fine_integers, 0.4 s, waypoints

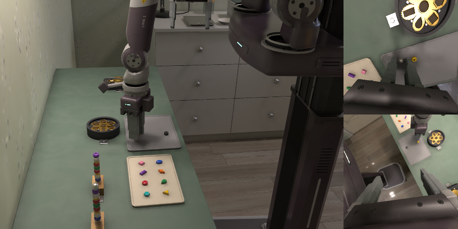R 280 -46 290, 6 43 -90, 98 -21 -4, 94. L 439 155 35, -1 0 -100, -39 -92 0, 23. Base. Camera 423 1107 582, -8 -89 -46, -100 7 3
28049,-4605,29044,-21771,-17514,-4613,9400,43882,15544,3465,30762,-6332,-106,2328,0,0,0

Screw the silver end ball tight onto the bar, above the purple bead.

28022,-4617,29051,-21772,-17511,-4597,9400,43795,15443,1286,30756,-6332,-105,2328,-6,-5,1
